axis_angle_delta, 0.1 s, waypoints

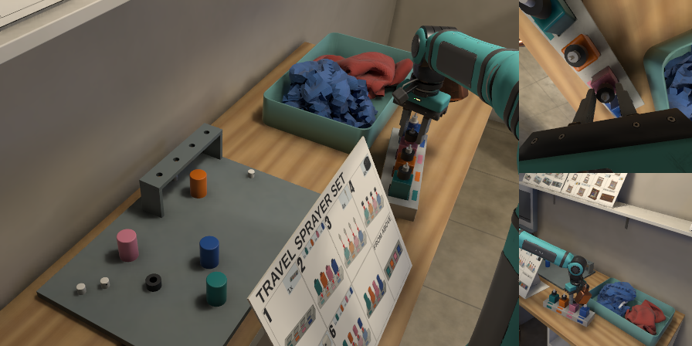R 469 -454 103, 0 1 -100, 100 3 0, 34. Base. Camera 78 595 824, 48 -61 -63, -75 -65 5

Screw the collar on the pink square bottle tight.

position: 0.0 0.0 0.0; rotation: 0.00 -0.02 1.00 23.3
base: 0.0 0.0 0.0
